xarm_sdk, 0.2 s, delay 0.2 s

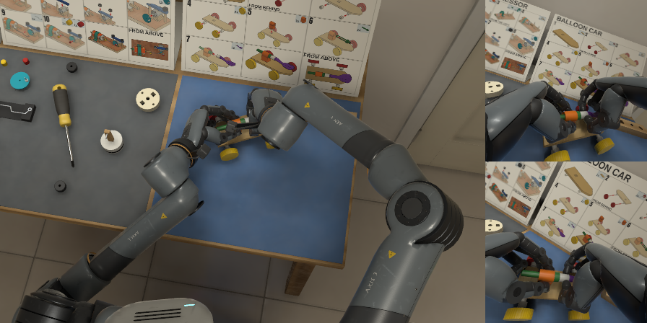R 611 33 51, -7 21 -97, 98 18 -4, 2, tips 17 32 107, 25 57 109, 6 45 64, -14 43 56. L 588 71 53, 42 -70 -58, -86 -50 -1, 13, tips 19 -30 123, 25 -60 125, 6 -60 124, -14 -43 56. Camera 51 -93 1289, 35 9 -93, 26 -97 0
right.set_servo_cartesian([611.3, 32.6, 51.5, -177.9, -12.8, 99.6])
right.set_gripper_position(18)
right.move_thumb(17.1, 32.1, 107.4)
right.move_index(24.8, 56.8, 108.9)
right.move_middle(5.6, 44.6, 63.5)
right.move_ring(-13.5, 42.6, 56.4)
left.set_servo_cartesian([588.4, 71.2, 52.9, -178.7, -54.4, -60.9])
left.set_gripper_position(118)
left.move_thumb(18.7, -30.1, 123.0)
left.move_index(24.7, -59.8, 124.7)
left.move_middle(5.6, -60.1, 123.6)
left.move_ring(-13.6, -43.0, 56.3)

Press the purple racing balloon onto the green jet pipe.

right.set_servo_cartesian([609.4, 35.8, 51.2, -177.8, -12.8, 99.7])
right.set_gripper_position(0)
right.move_thumb(18.9, 38.8, 104.7)
right.move_index(24.3, 50.5, 105.5)
right.move_middle(5.6, 44.1, 63.9)
right.move_ring(-13.4, 42.5, 56.4)
left.set_servo_cartesian([588.4, 71.5, 51.8, -179.0, -54.4, -60.6])
left.set_gripper_position(3)
left.move_thumb(23.2, -61.1, 110.0)
left.move_index(23.6, -43.1, 117.9)
left.move_middle(5.6, -46.3, 117.4)
left.move_ring(-13.5, -43.1, 56.3)
